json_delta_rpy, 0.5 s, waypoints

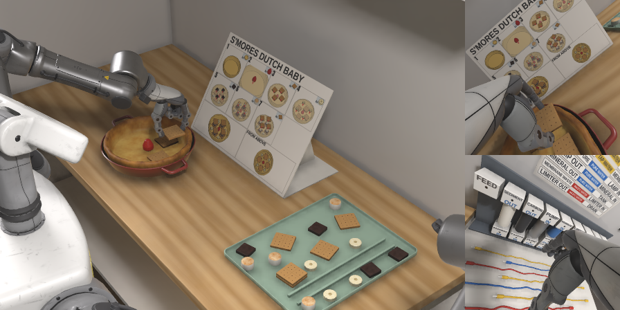R 713 -408 238, 0 0 -100, 97 -26 0, 104, tips 9 -10 133, 25 112 135, 7 113 135, -11 113 131. L 568 587 102, 0 0 -100, -100 -6 0, 30, tips 13 -18 134, 16 -80 135, 7 -48 69, -11 -46 62. Base. Camera -81 -942 1163, 39 72 -57, 87 -48 -1

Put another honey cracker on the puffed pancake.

{"right": {"position": {"x": 0.1, "y": 0.0, "z": 0.0}, "rotation": {"roll": 0.1, "pitch": 0.0, "yaw": 0.0}}, "left": {"position": {"x": -46.3, "y": 107.9, "z": -18.3}, "rotation": {"roll": 0.3, "pitch": 0.1, "yaw": 4.1}, "grip": 0.14, "thumb": {"thumb_x": -0.2, "thumb_y": -7.1, "thumb_z": -0.8}, "index": {"index_x": 0.1, "index_y": 6.7, "index_z": -0.8}, "middle": {"middle_x": 0.0, "middle_y": 0.0, "middle_z": -0.1}, "ring": {"ring_x": 0.0, "ring_y": -0.1, "ring_z": 0.0}}}
